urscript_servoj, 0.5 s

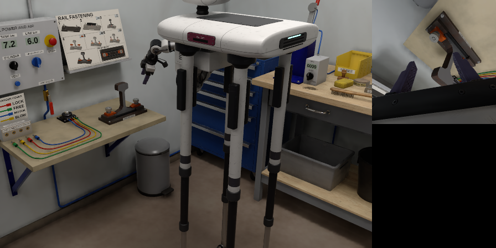R joints 83 106 -85 126 -97 63 170, 715 -118 236, 50 0 -86, -74 51 -43, 70. Torso joints 592. Base. Camera -923 1227 880, 64 -66 -41, -72 -70 0
servoj([1.4499, 1.8554, -1.4894, 2.2031, -1.6892, 1.0969, 2.9691])
rq_move(92)
set_torso([0.592])
set_base([0.000, 0.000, 0.0000])

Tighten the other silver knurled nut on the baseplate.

halt
